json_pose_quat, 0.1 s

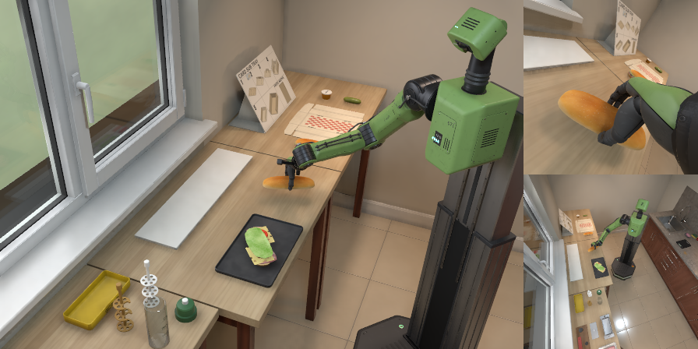R 344 -500 79, 5 -11 -99, -42 -91 8, 58, tips 15 9 125, 23 82 125, 6 83 125, -10 41 61. Base. Camera 1256 1051 1281, -38 -74 -55, -90 44 2
{"arm": {"position": [0.344, -0.500, 0.079], "rotation": [0.047, 0.976, -0.211, 0.036], "gripper": 0.058, "thumb": [0.015, 0.009, 0.125], "index": [0.023, 0.082, 0.125], "middle": [0.006, 0.083, 0.125], "ring": [-0.010, 0.041, 0.061]}, "base": [0.000, 0.000, 0.000]}

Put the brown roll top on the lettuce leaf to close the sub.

{"arm": {"position": [0.344, -0.500, 0.086], "rotation": [0.050, 0.976, -0.210, 0.037], "gripper": 0.043, "thumb": [0.015, 0.012, 0.125], "index": [0.023, 0.080, 0.125], "middle": [0.006, 0.082, 0.125]}}
